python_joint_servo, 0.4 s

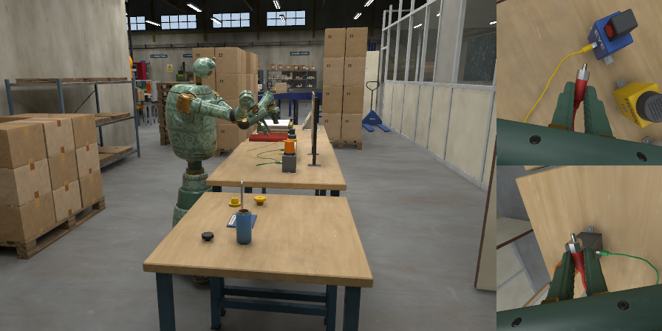R joints 77 -22 59 99 9 -136 75, 570 -361 1111, 52 11 -85, -84 -14 -53, 13. L joints 59 -16 41 105 -7 -132 45, 495 438 1067, 22 35 -91, 84 -54 0, 13. Torso joints 372. Base. Camera 926 -2348 1406, -22 95 -23, 97 22 -1
right.servo_j([1.336, -0.385, 1.022, 1.735, 0.158, -2.375, 1.305])
right.gripper.move(0.013)
left.servo_j([1.026, -0.282, 0.710, 1.827, -0.126, -2.299, 0.793])
left.gripper.move(0.013)
torso.move(0.372)
base.move(0.000, 0.000, 0.000)

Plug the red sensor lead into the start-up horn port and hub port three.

right.servo_j([1.341, -0.375, 1.028, 1.736, 0.159, -2.381, 1.300])
right.gripper.move(0.000)
left.servo_j([1.022, -0.292, 0.701, 1.824, -0.133, -2.294, 0.799])
left.gripper.move(0.000)
base.move(0.000, 0.002, 0.004)
